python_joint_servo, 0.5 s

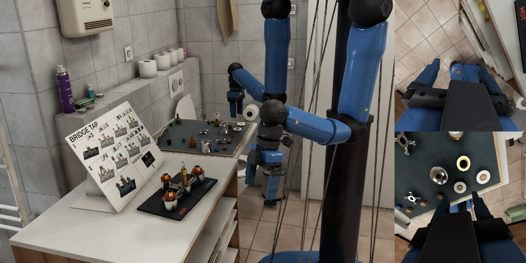R joints 90 -6 115 0 -110 -29, 82 -529 980, 1 0 -100, -88 -48 -1, 56. L joints 0 1 117 0 -106 0, 464 215 1027, 20 0 -98, 0 -100 0, 94. Torso joints 831. Base. Camera 1003 980 1564, -39 -85 -36, -90 44 -7
right.servo_j([1.572, -0.096, 2.015, 0.007, -1.919, -0.499])
right.gripper.move(0.056)
left.servo_j([-0.001, 0.010, 2.039, 0.001, -1.848, 0.004])
left.gripper.move(0.094)
torso.move(0.831)
base.move(0.000, 0.000, 0.000)

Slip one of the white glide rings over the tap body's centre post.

right.servo_j([1.570, -0.114, 1.956, 0.006, -1.841, -0.499])
